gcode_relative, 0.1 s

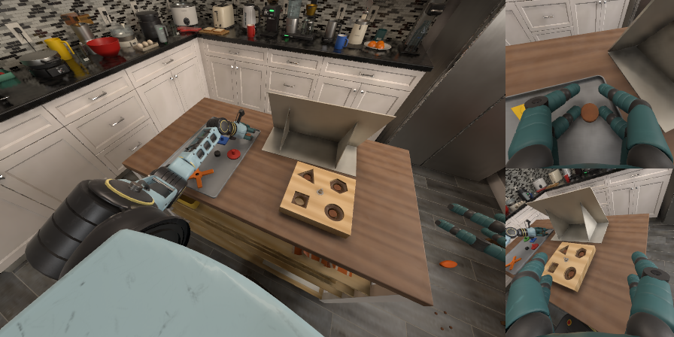R 464 -238 1113, 64 60 -47, 53 -80 -29, 112, tips 19 -66 131, 19 66 131, -19 66 131, -19 -66 131. L 656 445 892, 80 -10 -59, -12 -99 0, 24, tips 19 19 131, 19 -21 131, -19 -21 131, -19 21 131. Base. Head 35 51. Camera 115 44 1433, 51 36 -78, 57 -82 0

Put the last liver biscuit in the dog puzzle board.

T2 G91 G1 X-0.3 Y0.3 Z6.2 A0.0 B0.0 C0.0 S0.0
T2 M100 (thumb) 0.0 -4.4 -2.3
T2 M100 (index) 0.0 6.5 -3.2
T2 M100 (middle) 0.0 6.4 -3.2
T2 M100 (ring) 0.0 -5.4 -3.2
